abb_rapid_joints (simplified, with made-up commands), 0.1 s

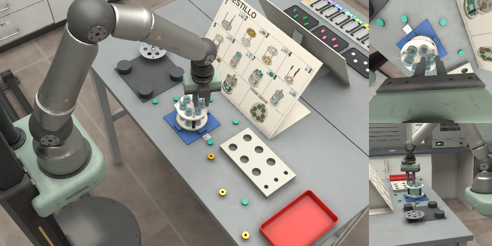R joints 29 21 16 115 -8 45 -69, 474 -117 947, 0 0 -100, 87 -48 1, 25. Torso joints 505. Base. Camera -67 -767 2004, 35 47 -81, 81 -59 0
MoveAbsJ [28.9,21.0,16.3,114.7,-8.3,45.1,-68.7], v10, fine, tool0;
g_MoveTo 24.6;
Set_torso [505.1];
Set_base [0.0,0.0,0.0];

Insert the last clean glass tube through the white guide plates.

g_MoveTo 39.6;
Set_base [0.0,0.1,0.0];
